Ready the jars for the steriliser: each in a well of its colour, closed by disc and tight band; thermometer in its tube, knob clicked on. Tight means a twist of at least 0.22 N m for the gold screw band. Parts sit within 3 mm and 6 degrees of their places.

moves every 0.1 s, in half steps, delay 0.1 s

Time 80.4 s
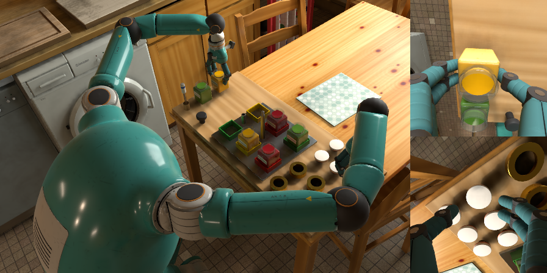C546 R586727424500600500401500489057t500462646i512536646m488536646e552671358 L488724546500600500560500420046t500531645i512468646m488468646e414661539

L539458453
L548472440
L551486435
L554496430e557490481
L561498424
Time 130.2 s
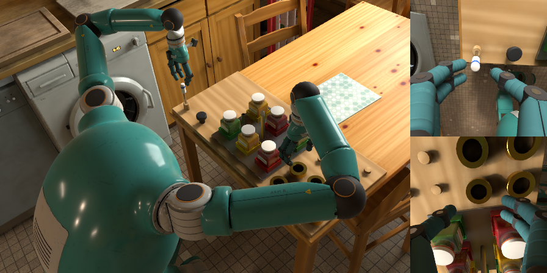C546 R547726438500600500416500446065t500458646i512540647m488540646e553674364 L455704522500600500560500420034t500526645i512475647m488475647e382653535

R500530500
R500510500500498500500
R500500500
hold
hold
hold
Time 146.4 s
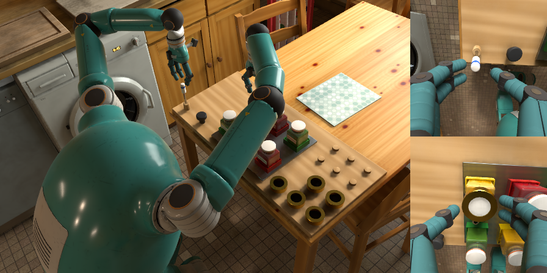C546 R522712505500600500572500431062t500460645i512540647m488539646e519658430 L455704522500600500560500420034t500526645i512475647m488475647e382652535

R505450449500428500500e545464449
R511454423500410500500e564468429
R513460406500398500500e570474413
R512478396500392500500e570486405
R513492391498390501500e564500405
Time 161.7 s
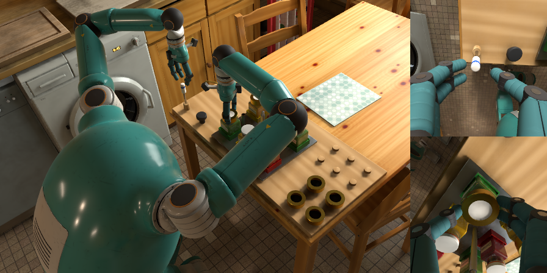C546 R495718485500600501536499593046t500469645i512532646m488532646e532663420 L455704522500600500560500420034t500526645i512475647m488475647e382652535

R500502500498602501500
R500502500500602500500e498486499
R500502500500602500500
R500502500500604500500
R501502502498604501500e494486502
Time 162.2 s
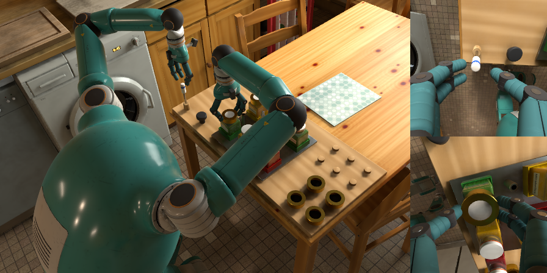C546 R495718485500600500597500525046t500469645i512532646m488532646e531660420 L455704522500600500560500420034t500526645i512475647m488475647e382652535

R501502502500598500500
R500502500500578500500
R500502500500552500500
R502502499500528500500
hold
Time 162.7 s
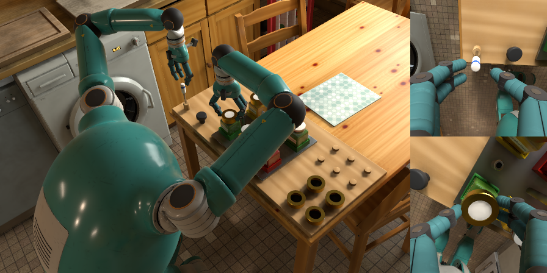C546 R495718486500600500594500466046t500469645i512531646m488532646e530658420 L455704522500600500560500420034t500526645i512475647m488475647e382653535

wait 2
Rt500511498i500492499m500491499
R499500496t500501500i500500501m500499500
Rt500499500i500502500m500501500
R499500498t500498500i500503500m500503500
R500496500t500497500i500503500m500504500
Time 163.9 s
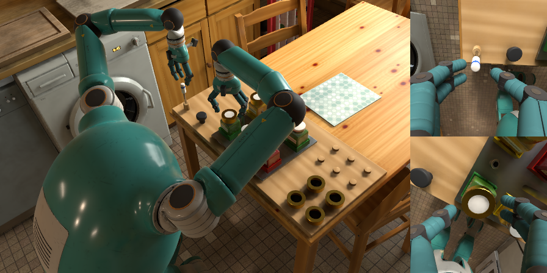C546 R496711485500600500596500473065t500458646i512540647m488540647e531654417 L455704522500600500560500420034t500526645i512475647m488475647e382653535

R558458444500452500500i500501500e542484437
R571462430500444500500e550490421
R577474422500440500500e549496413
R581492421498440501500
R581506421498440501500
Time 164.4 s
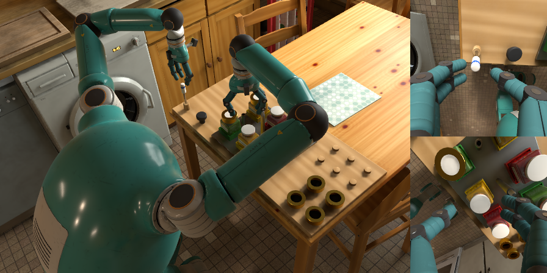C546 R513702468500600501598500520065t500458646i512540646m488540647e543653396 L455704522500600500560500420034t500526645i512475647m488475647e382652535

R579518422498440501500
R579526422500438500500
R579532422499438498500
R577536422499438498500e515524409
R573540425498440501500e508520413
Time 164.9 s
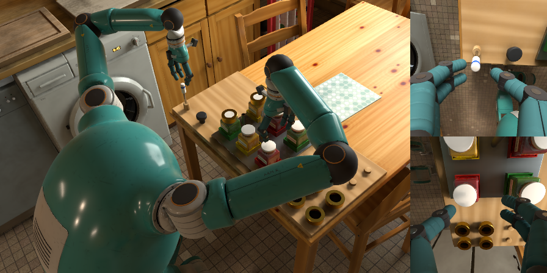C546 R534708446500600501572499570065t500458646i512540646m488540647e551660371 L455704522500600500560500420034t500526645i512475647m488475647e382652535

R571554430498440501500e504524420
R564568438500438500500e500526430
R561574441500438500500
R556572444500442500500
R544558455499454498500
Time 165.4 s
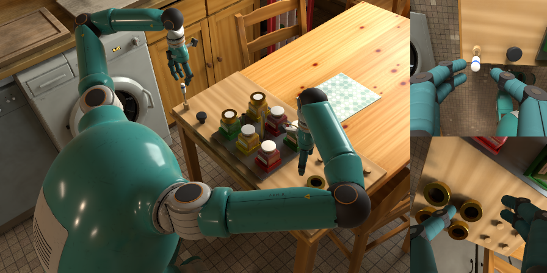C546 R552724428499600500524500597065t500458646i512540646m488540647e551667352 L455704522500600500560500420034t500526645i512475647m488475647e382653535

R533540469499468498500
R516520483500482500500
R505508495
hold
hold
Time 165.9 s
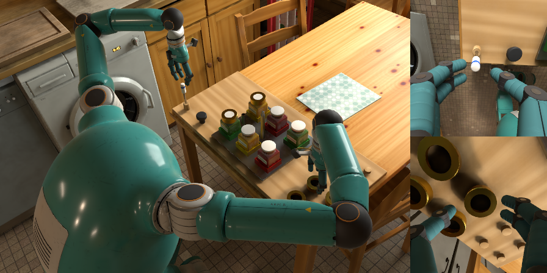C546 R557732422499600500503500600065t500458646i512540646m488540647e550669348 L455704522500600500560500420034t500526645i512475647m488475647e382653535

hold
hold
R501512502t500505500i500495500m500495500
R501524502
R501528502t500505500i500495500m500495500
R500522500t500505500i500495500m500495500
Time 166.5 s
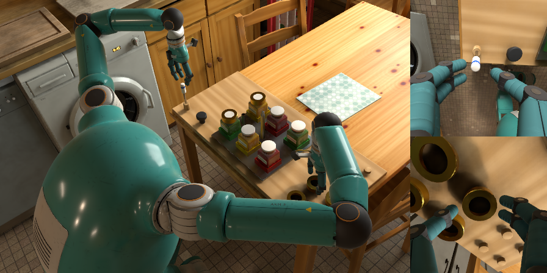C546 R558736423500600500503500600057t500462646i512536647m488536647e550671349 L455704522500600500560500420034t500526645i512475647m488475647e382653535

R500512500t500505500i500495500m500495500
Rt500505500i500495500m500495500
Rt500505500i500495500m500495500
Rt500501500i500499500m500499500
Rt500507498i500496499m500495499
Rt500513497i500491498m500491498
R500496500t500517495i500488497m500488497
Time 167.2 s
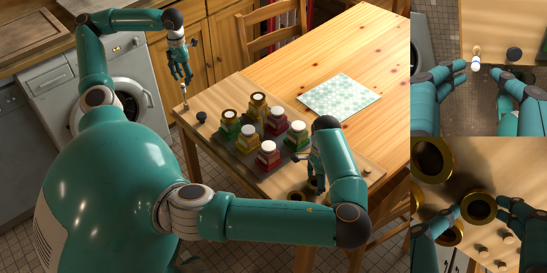C546 R558737423500600500503500600048t500467646i512532647m488532647e551672349 L455704522500600500560500420034t500526645i512475647m488475647e382653535

R500488500499498498500
R500470500501486498500t500516496i500487497m500487497
R499454504502468499500
R493450522500446500500
R485452545498426501500e510488545
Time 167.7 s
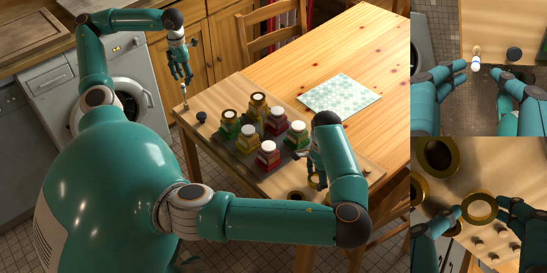C546 R557730423500600501487499599046t500468645i512531646m488531646e551669350 L455704522500600500560500420034t500526645i512475647m488475647e382653535

R479450563498410501500e510488563
R476446573500400500500e509488572
R472446575500396500500e506490577
R473446577499394498500e500488581
R473452579499394498500e495488584
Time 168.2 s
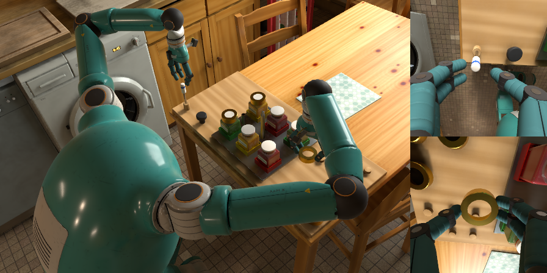C546 R551716441500600500415500553046t500468645i512531646m488531646e552666370 L455704522500600500560500420034t500526645i512475647m488475647e383652535

R472460584500396500500e492490587
R469474587500394500500e485494591
R468484589500394500500e478496590
R468488591502394499500e472498592
R470490592502396499500e466498590
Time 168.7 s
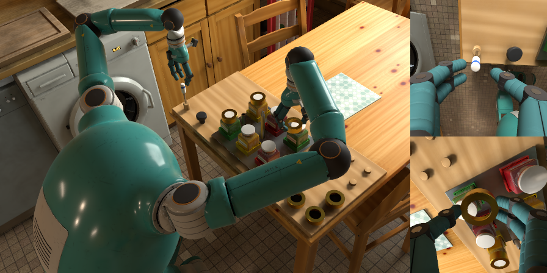C546 R543708465500600500409500459046t500468645i512531646m488531646e547664394 L455704522500600500560500420034t500526645i512475647m488475647e383653535

R470494591502398499500e459496589
R470500582501404498500
R478516559501420498500
R487528537502442499500
R496520518502468499500
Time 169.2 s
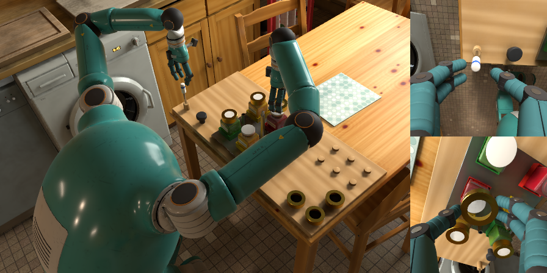C546 R537709485500600500469500405046t500468645i512531646m488531646e538666412 L455704522500600500560500420034t500526645i512475647m488475647e382652535

hold
R500500500
hold
hold
R502508499
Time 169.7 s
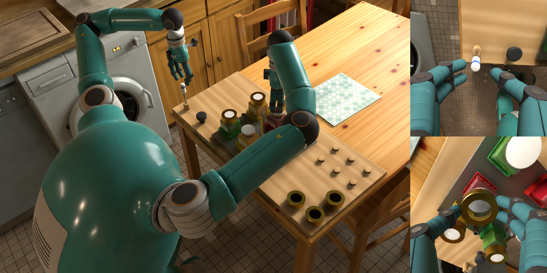C546 R536711486501600501478501402046t500468645i512531646m488531646e538666413 L455704522500600500560500420034t500526645i512475647m488475647e382652535

R502516499
R502522499499500502500
R500526500
R500522500500500500500
R500514500500504500500
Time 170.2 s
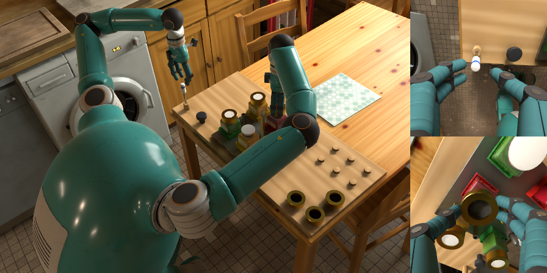C546 R536716486500600500478500402046t500468645i512531646m488531646e538669412 L455704522500600500560500420034t500526645i512475647m488475647e382652535

R500510500500524500500
R500510500500548500500
R500508500500576500500e502498499
R500506500500600500500e502496499
R504504499500612500500
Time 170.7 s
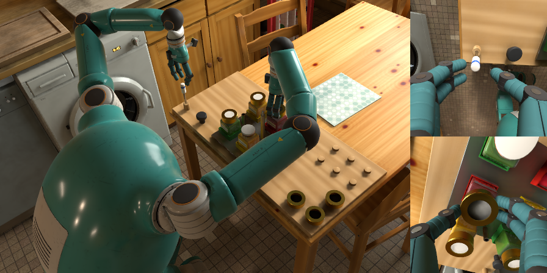C546 R536717486500600500439500420046t500468645i512531646m488531646e539669412 L455704522500600500560500420034t500526645i512475647m488475647e382653535

R504504499500612500500
R503504497500612500500e503496495
R503504497498614501500
R503504497498614501500
R501504498500614500500
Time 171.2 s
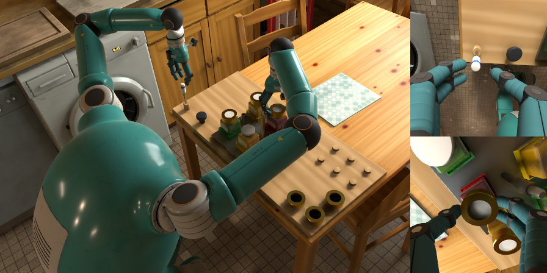C546 R536717486499600500401499511046t500468645i512531646m488531646e539669412 L455704522500600500560500420034t500526645i512475647m488475647e382652535

R501504498499612498500e501494498
R501504498498614501500
R501502498498612501500
R501504498500612500500
R499504498500612500500e502500499
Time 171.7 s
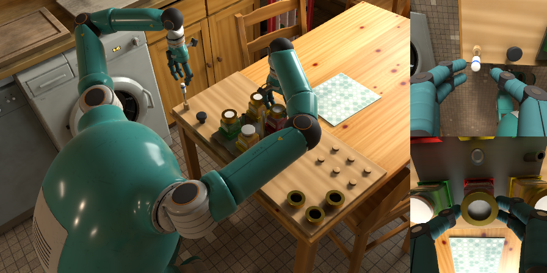C546 R536717485500600500449500586046t500468645i512531646m488531646e539668411 L455704522500600500560500420034t500526645i512475647m488475647e382652535

R499502498500614500500
R499502498498614501500
R499502498498612501500e499492498
R500502500500612500500
R500502500500612500500
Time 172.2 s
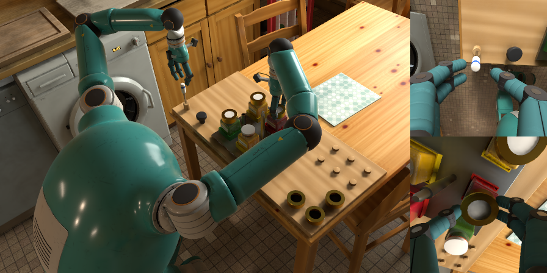C546 R536717485500600500556500583046t500468645i512531646m488531646e539667411 L455704522500600500560500420034t500526645i512475647m488475647e382652535

R500502500498612501500
R498502501498610501500e498494501
R498502501500612500500
R500502500500612500500
R501502502500612500500
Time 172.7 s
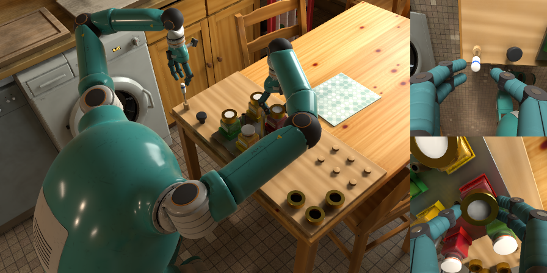C546 R536717486500600500600500494046t500468645i512531646m488531646e539667411 L455704522500600500560500420034t500526645i512475647m488475647e382652535

R501502502498612501500e497494503
R501502502498612501500
R502502501500606500500
R502502501500586500500
R501502502500564500500e498486501
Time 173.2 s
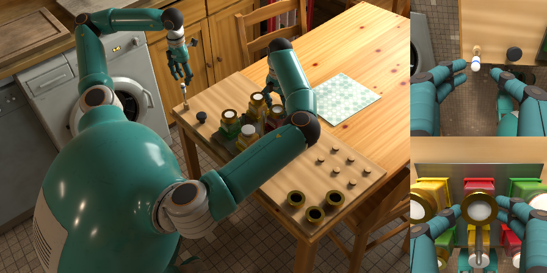C546 R536718486500600500549500413046t500468645i512531646m488531646e538666412 L455704522500600500560500420034t500526645i512475647m488475647e382652535

R500502500500544500500e496466499 Le498502501
R500502500500522500500
hold
hold
R500500500500500500500t500513497i500489498m500489498e498488499
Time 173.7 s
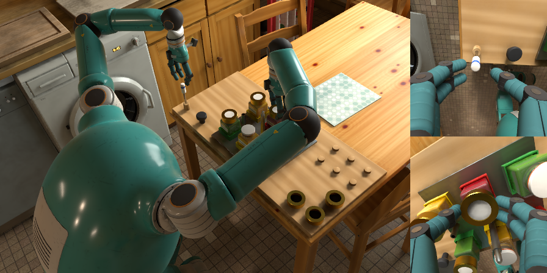C546 R536718486500600500525500403046t500468645i512531646m488531646e538662411 L455704522500600500560500420034t500526645i512475647m488475647e382653535

Rt500505499i500496499m500495499e496482501
Rt500499500i500501500m500501500
R502500499500496500500t500498500i500502500m500502500
R501500502500484500500t500497500i500503500m500503500
R500500500500466500500m500503500
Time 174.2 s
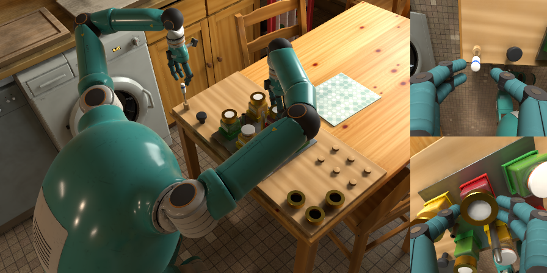C546 R536717486500600500527500404050t500466645i512533646m488533646e537660411 L455704522500600500560500420034t500526645i512475647m488475647e382652535

R498500501500436500500i500502500
R499500498500410500500t500499500
R499500498500398500500t500499500
R499500498500396500500e499502498
R498500499501396502500
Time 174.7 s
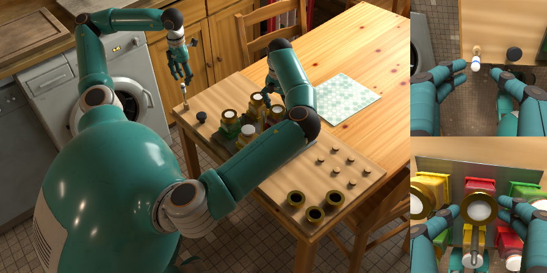C546 R536718486500600500583500445054t500464645i512535646m488535646e538662411 L455704522500600500560500420034t500526645i512475647m488475647e382652535

R499498498500398500500t500499500
R501498498500396500500
R499500498500396500500e503500497
R500502500500396500500
R502500499500396500500
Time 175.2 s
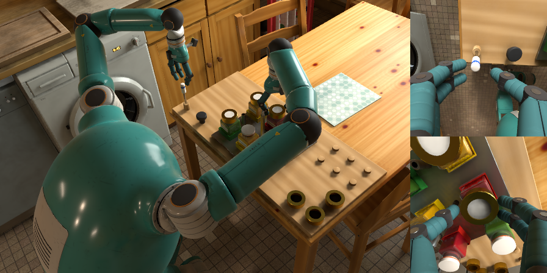C546 R536717485500600500593500536055t500463645i512535646m488535646e538663411 L455704522500600500560500420034t500526645i512475647m488475647e382652535

R501502498501396502500
R501502496500396500500e503506497
R502498499502398499500
R501498502502398499500
R502500499500396500500e500502500
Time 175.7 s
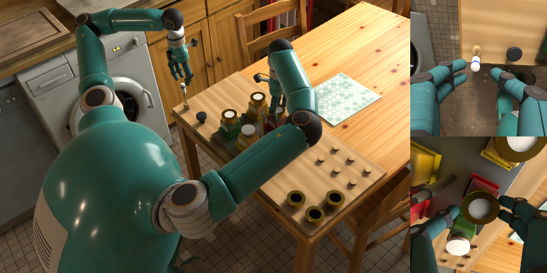C546 R536717485500600500524500597055t500463645i512536646m488535646e539665411 L455704522500600500560500420034t500526645i512475647m488475647e382653535

R502502499500396500500
R502500501500396500500
R502502499500396500500e501504502
R502500501500396500500
R502498501500396500500
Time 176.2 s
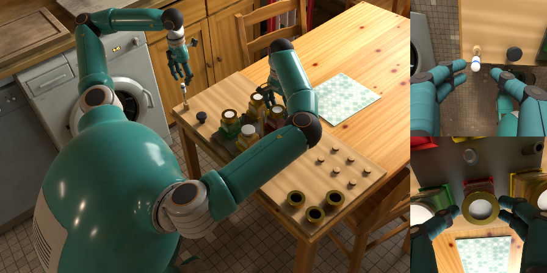C546 R537718485500600500434500575056t500463645i512536646m488536646e539666411 L455705522500600500560500420034t500526645i512475647m488475647e383653535

R501498502500396500500e498500501
R501502502502398499500i500500501
R501500502502412499500
R500500500500430500500
R498500501500460500500
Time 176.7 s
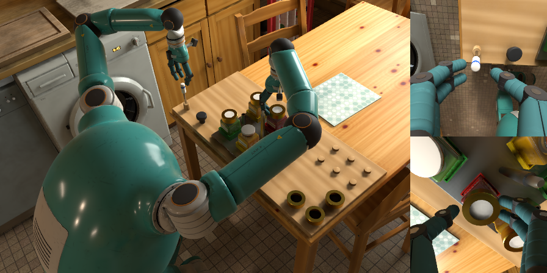C546 R537717486500600500400500497056t500463645i512536647m488536646e539667411 L455704522500600500560500420034t500526645i512475647m488475647e382653535

R500500500500486500500
R500500500
hold
Rt500504500i500495499m500496500
Rt500505500m500495500
R500502500i500495500
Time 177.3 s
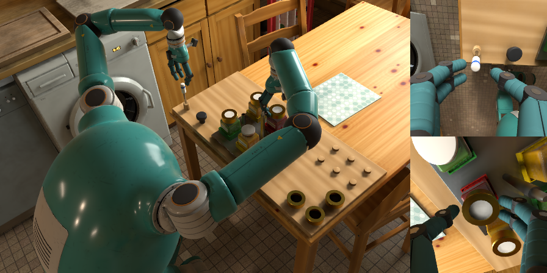C546 R537717486500600500401500485053t500465645i512535647m488535646e539667411 L455704522500600500560500420034t500526645i512475647m488475647e382653535

Rt500504500i500501500m500501500
Rt500504500i500497500m500497500
Rt500512497i500490498m500490498
R500500500500504500500t500519494i500482496m500482496
R500500500500520500500t500520494i500482496m500481496
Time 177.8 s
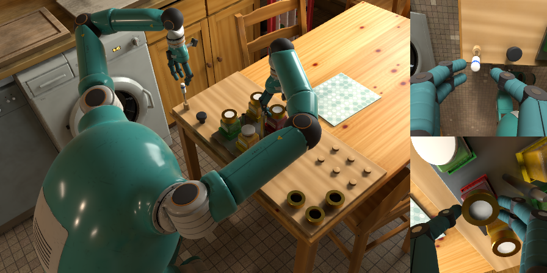C546 R537717486500600500401500486047t500469645i512533646m488534646e539667411 L455704522500600500560500420034t500526645i512475647m488475647e382653535

R502500499500540500500t500521494i500481496m500481496e500494500
R502500499500566500500
R502500499500590500500
R499502498500600500500e501494498
R499502498498602501500
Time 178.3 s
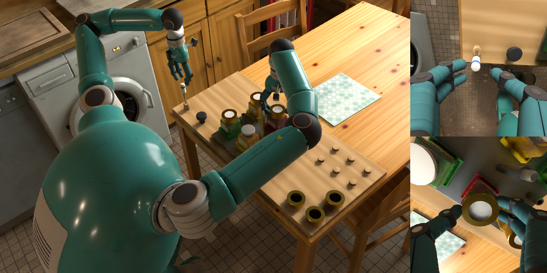C546 R537718485500600500409499541046t500469645i512532646m488533646e539666411 L455704522500600500560500420034t500526645i512475647m488475647e382652535

R499502498498602501500
R500502500498602499500
R500502500499602498500e499492498
R499502498500604500500
R499502498500602500500
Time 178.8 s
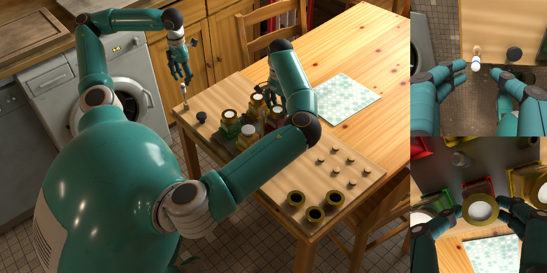C546 R536718485500600500479500598046t500469645i512532646m488533646e539665411 L455704522500600500560500420034t500526645i512475647m488475647e382653535

R500502500500602500500
R500502500500602500500e499490502
R500502500498602501500
R500502500498602501500
R500502500500602500500
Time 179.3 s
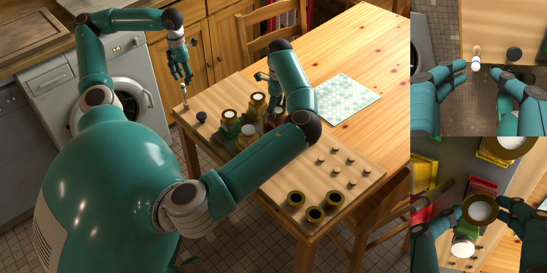C546 R536718485500600500567500575046t500469645i512532646m488532646e538664411 L455704522500600500560500420034t500526645i512475647m488475647e382652535

R500502500500602500500e500494500
R500502500500604500500
R500502500500604500500
R500504500500602500500e501494502
R501504502500602500500
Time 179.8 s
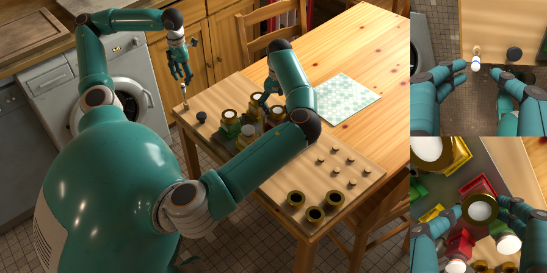C546 R536718486500600500599500490046t500469645i512532646m488532646e538663411 L455704522500600500560500420034t500526645i512475647m488475647e382653535

R501504502498598501500
R500502500498578501500
R499502498500552500500e498492501
R499502498500526500500
hold
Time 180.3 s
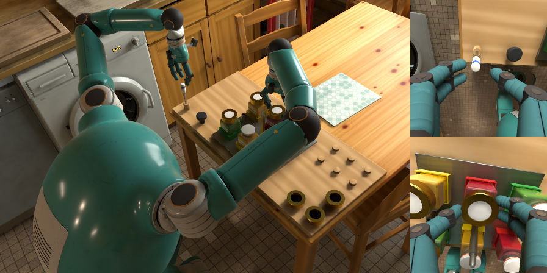C546 R536718486500600500570500429046t500469645i512531646m488532646e538661411 L455704522500600500560500420034t500526645i512475647m488475647e382652535

R500502500500502500500
hold
R499502498500502500500
R499502498500508500500
R500502500500514500500
R500502500500512500500
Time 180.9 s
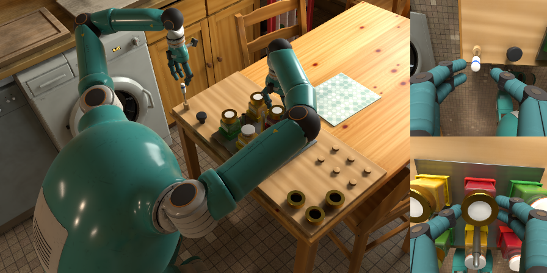C546 R536718486500600500566500425046t500469645i512531646m488532646e538661411 L455704522500600500560500420034t500526645i512475647m488475647e382652535

hold
hold
Rt500517495i500487497m500487497
R502500499500500500500t500506499i500496499m500495499
Rt500499500i500501500m500501500
R500500500t500498500i500502500m500502500
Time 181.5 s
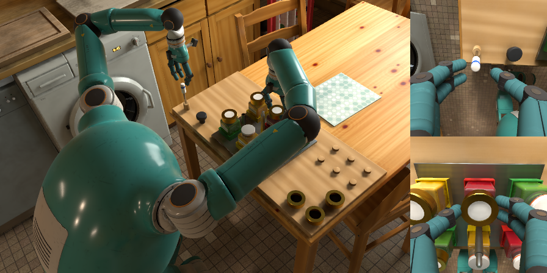C546 R536718486500600500564500423048t500467645i512532646m488532646e538661411 L455704522500600500560500420034t500526645i512475647m488475647e382652535

R500496500t500498500i500503500m500503500
R500488500t500497500i500504500m500504500
R500468500t500492500i500507500m500507500
R499450498500498500500m500505500
R499436496500484500500t500495500
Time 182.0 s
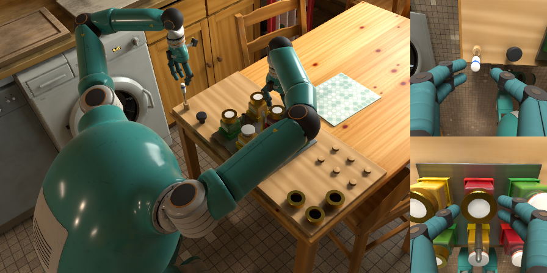C546 R536714486500600500564500423060t500461645i512537646m488538646e537659411 L455704522500600500560500420034t500526645i512475647m488475647e382652535

R500434492500470500500t500499500
R502454468500454500500
R505476441500442500500e529484445
R508496413500428500500e542492417
R508506397498418501500
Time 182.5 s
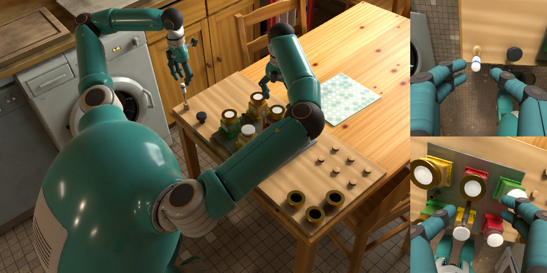C546 R537702477501600501588500453064t500458645i512540646m488540646e542653400 L455704522500600500560500420034t500526645i512475647m488475647e382653535

R507518391499412502500
R507526393499410502500
R507530393498410501500
R507532393500410500500e518518394
R506536395500410500500e509514392
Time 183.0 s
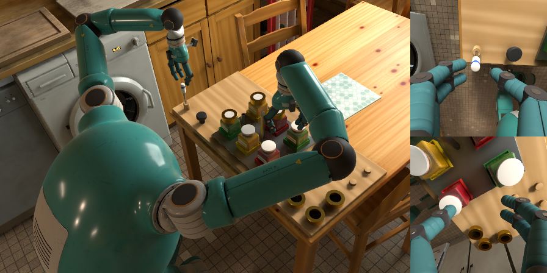C546 R538707448501600500595499532064t500458645i512540646m488540646e550659372 L455704522500600500560500420034t500526645i512475647m488475647e382652535

R507544399498410501500
R507554407498410501500
R506562414498410501500
R505568416498412501500
R506564420498418501500
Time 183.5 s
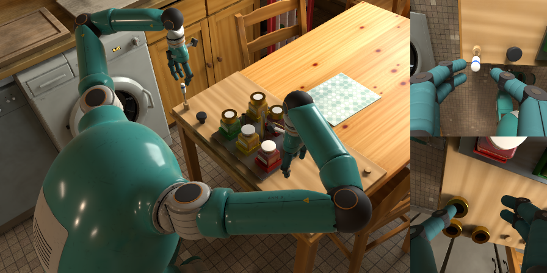C546 R540721423501600500540499592064t500458645i512540646m488540646e549664346 L455704522500600500560500420034t500526645i512475647m488475647e382653535

R504552435498432501500
R502536454501450502500
R502518477501474502500
hold
hold
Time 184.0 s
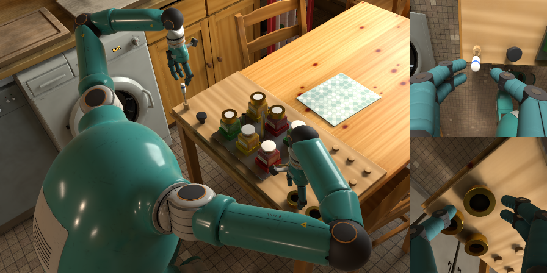C546 R540732410500600500495500600064t500458645i512540646m488540646e545666335 L455704522500600500560500420034t500526645i512475647m488475647e382653535

hold
R501514502t500505500i500495500m500495500e502498506
R501528502499500498500
R501530502t500505500i500495500m500495500
R498522501t500505500i500495500m500495500
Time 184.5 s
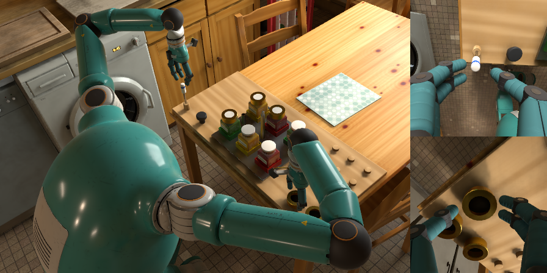C546 R541736410500600500495500600056t500463645i512536646m488536646e546666336 L455704522500600500560500420034t500526645i512475647m488475647e382653535

R500512500t500505500i500495500m500495500
R500504500t500505500i500495500m500495500
Rt500505500i500495500m500495500
Rt500503500i500498500m500498500
Rt500509498i500494499m500494499
Rt500515496i500489498m500489498
R500496500t500516496
